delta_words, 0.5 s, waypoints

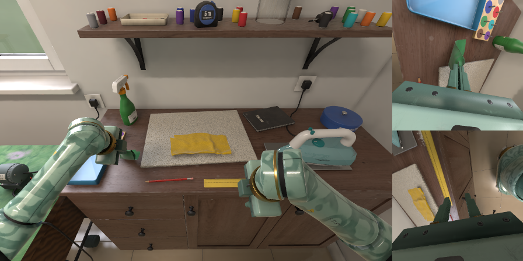R 139 437 231, -1 94 33, 2 33 -94, 35. L -258 469 413, 1 84 54, 1 -54 84, 2. Base. Head 0 42. Camera 1365, 0 67 74, 100 0 0

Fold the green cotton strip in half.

R right 0 L right 1 down 4 near 5 tipaway 0 close 2 B500500500 E499500
